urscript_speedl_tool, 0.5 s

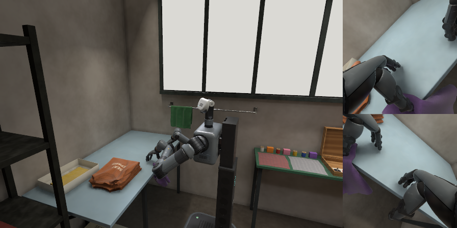R -24 843 1722, 12 99 -9, -93 15 34, 80, tips 16 -2 124, 28 94 124, 6 95 125, -17 95 121. L -163 860 1574, 0 100 0, 82 1 -57, 96, tips 18 12 121, 29 -106 123, 6 -107 125, -18 -107 121. Base. Camera 1680, 0 26 97, 100 1 0

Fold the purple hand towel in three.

speedl(in_tool([0.000, 0.000, 0.000, 0.00, 0.00, 0.00]), a=5) # right
rq_move(43) # right
set_thumb([0.000, 0.000, 0.000]) # right
set_index([0.000, 0.000, 0.000]) # right
set_middle([0.000, 0.000, 0.000]) # right
set_ring([0.000, 0.000, 0.000]) # right
speedl(in_tool([0.000, 0.000, 0.000, 0.00, 0.00, 0.00]), a=5) # left
rq_move(0) # left
set_thumb([0.000, 0.001, 0.000]) # left
set_index([0.000, 0.000, 0.000]) # left
set_middle([0.000, 0.000, 0.000]) # left
set_ring([0.000, 0.000, 0.000]) # left
set_base([0.000, 0.000, 0.000])
